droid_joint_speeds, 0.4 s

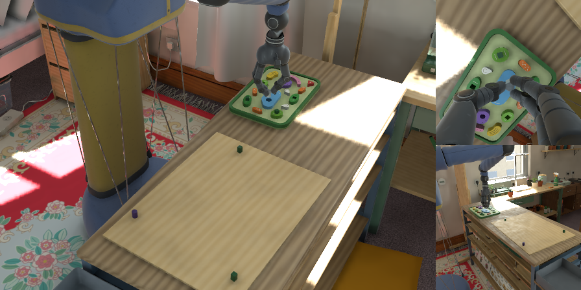R joints 99 7 -113 112 -67 1 -27, 584 110 87, -1 -2 -100, -77 -64 2, 6, tips 0 -16 177, 15 12 178, -15 14 178. Torso joints 789. Base. Camera 1455 -1329 1185, -47 62 -63, 79 61 1

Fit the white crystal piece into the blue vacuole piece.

[-0.05, -0.08, -0.01, -0.04, 0.00, -0.03, 0.01, 1.00, 0.000, 0.000, 0.000, 0.000, 0.000, 0.000, 0.000, 0.000, 0.000, 0.000, 0.000, 0.000, 0.000]
